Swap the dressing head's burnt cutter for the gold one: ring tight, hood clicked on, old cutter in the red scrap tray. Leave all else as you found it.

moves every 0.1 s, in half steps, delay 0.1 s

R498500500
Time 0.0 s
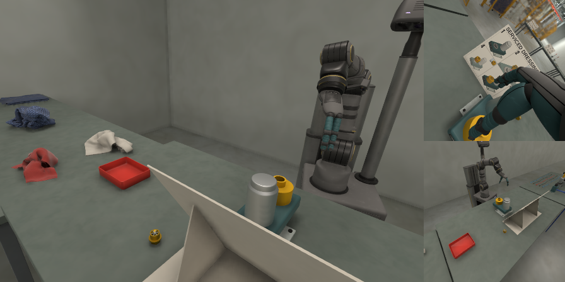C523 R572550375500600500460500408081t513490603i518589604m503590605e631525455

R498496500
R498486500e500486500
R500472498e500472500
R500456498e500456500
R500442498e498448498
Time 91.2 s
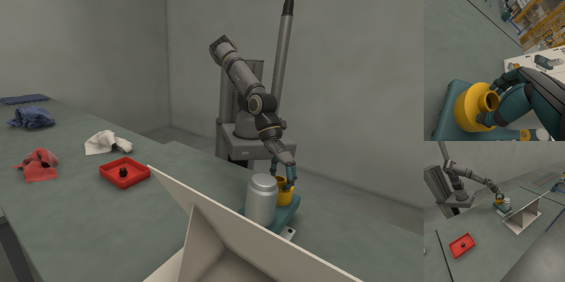C523 R551584381500600500538500407049t513508604i519569605m503570605e512504469

Rt500499500
Rt500501500
R500484500t500501500
R500460500
R498430502
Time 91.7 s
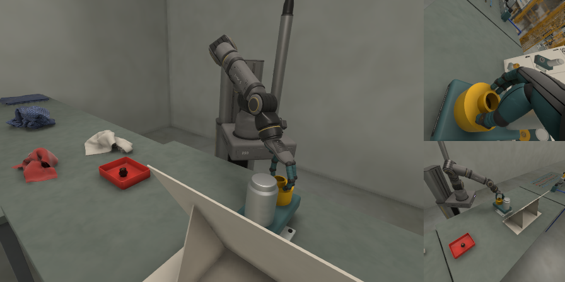C523 R551582381500600500538500407050t513508604i518571605m503571605e512503470

R498406508
R497390526
R498386552e493482580
R498392572e491486590
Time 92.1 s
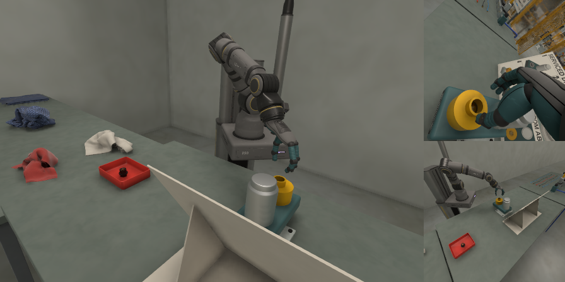C523 R550566384500600500537500407050t513508604i518571605m503571605e511501479

R497404578e487494590
R498422570e486500576
R498440554
R499462536
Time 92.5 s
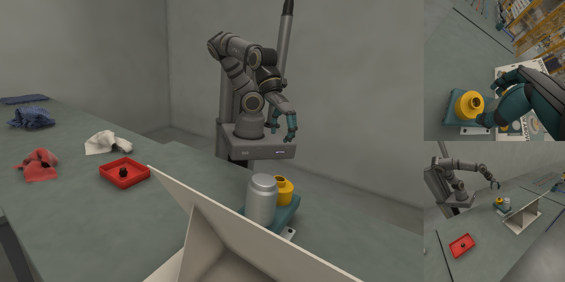C523 R550552396500600500537500407050t513508604i518571605m503571605e510500492

R499480518
R500492508
hold
hold
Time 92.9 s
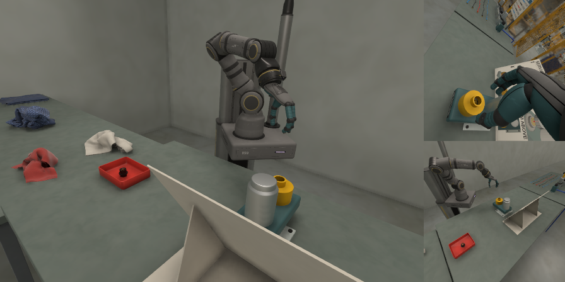C523 R550550398500600500538500407050t513508604i518571605m503571605e509500494

hold
hold
hold
hold
R500502496
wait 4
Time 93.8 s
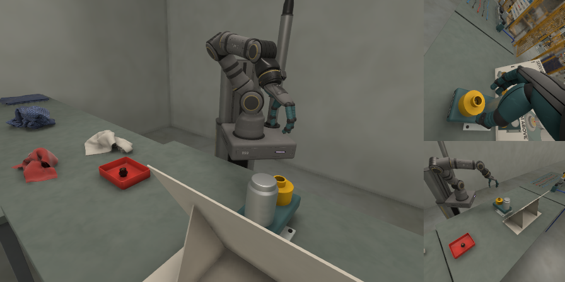C523 R550550398500600500538500407050t513508604i518571605m503571605e509500494

hold
hold
hold
hold
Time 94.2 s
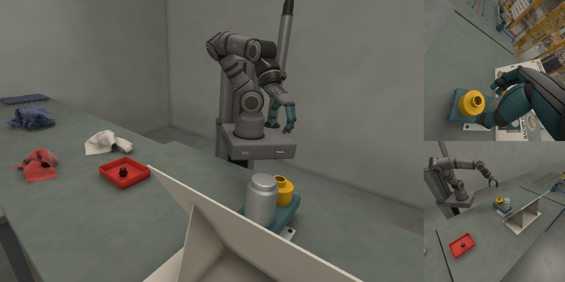C523 R550550398500600500538500407050t513508604i518571605m503571605e509500494

hold
hold
hold
hold
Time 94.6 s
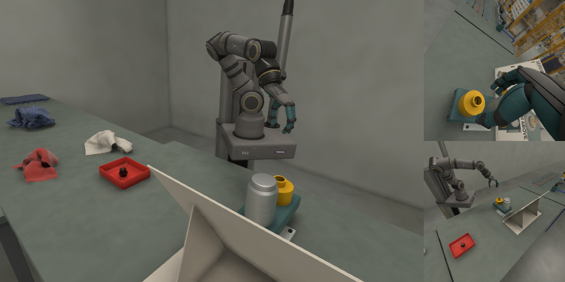C523 R550550398500600500538500407050t513508604i518571605m503571605e509500494

done
